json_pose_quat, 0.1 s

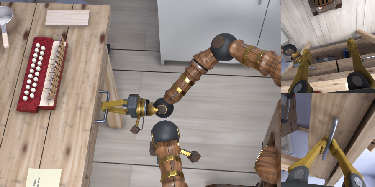R 673 -276 45, 100 0 -9, 9 0 100, 1. L 431 -25 210, 0 0 -100, 0 100 0, 100. Camera 370 451 1537, 11 -46 -88, -99 -10 -7
{"right": {"position": [0.673, -0.276, 0.045], "rotation": [0.476, 0.523, 0.523, 0.475], "gripper": 0.001}, "left": {"position": [0.431, -0.025, 0.210], "rotation": [0.001, 0.000, -1.000, -0.001], "gripper": 0.100}}

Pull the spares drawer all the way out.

{"right": {"position": [0.647, -0.276, 0.048], "rotation": [0.478, 0.521, 0.522, 0.478], "gripper": 0.000}, "left": {"position": [0.430, -0.025, 0.211], "rotation": [0.000, 0.000, -1.000, -0.001]}}
